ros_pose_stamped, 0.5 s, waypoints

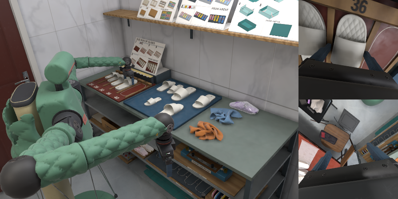R 491 -552 276, 0 0 -100, 0 100 0, 110. L 537 836 38, 0 0 -100, 49 -87 0, 102. Base. Camera 296 -1325 1043, 17 86 -49, 97 -23 -8
right_pose: {position: {x: 0.4907, y: -0.5519, z: 0.2755}, orientation: {x: 0.000, y: -1.000, z: 0.000, w: 0.001}}
right_gripper: {position: 0.1100}
left_pose: {position: {x: 0.5369, y: 0.8361, z: 0.0379}, orientation: {x: -0.968, y: -0.251, z: 0.002, w: 0.000}}
left_gripper: {position: 0.1025}
base: {forward: 0.0000, left: 0.0000, turn_left: 0.000}

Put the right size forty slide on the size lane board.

right_pose: {position: {x: 0.4908, y: -0.5518, z: 0.2758}, orientation: {x: 0.000, y: -1.000, z: -0.001, w: 0.001}}
left_pose: {position: {x: 0.5369, y: 0.8361, z: 0.0729}, orientation: {x: -0.968, y: -0.251, z: 0.002, w: 0.001}}
left_gripper: {position: 0.1013}
